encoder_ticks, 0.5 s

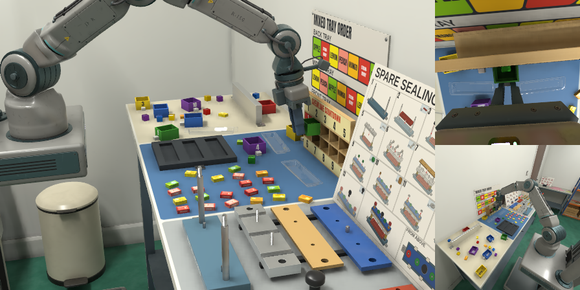R joints 33 50 23 75 -19 48 -8, 689 -202 83, 19 0 -98, 2 -100 0, 13. Torso joints 505. Base. Camera 205 -1472 558, 20 91 -36, 97 -22 -3
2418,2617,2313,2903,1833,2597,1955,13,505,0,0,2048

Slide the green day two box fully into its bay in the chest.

2406,2637,2311,2862,1832,2617,1952,28,505,0,0,2048
